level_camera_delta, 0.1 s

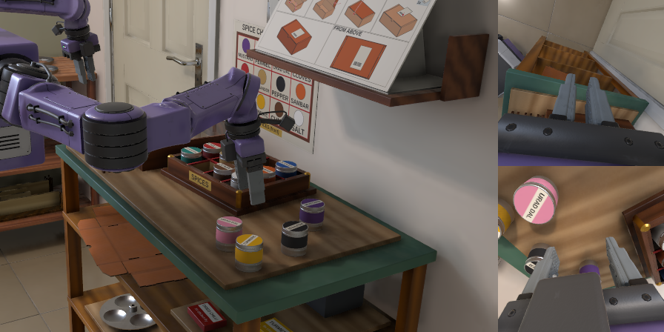R 28 518 1265, 16 99 7, -32 -2 95, 67. L -449 463 1938, 11 98 17, 72 -20 66, 18. Base. Camera 1466, 2 35 94, 100 -5 0

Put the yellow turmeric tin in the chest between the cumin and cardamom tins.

R500500414495503512500 L500500500500500500500 B500500500
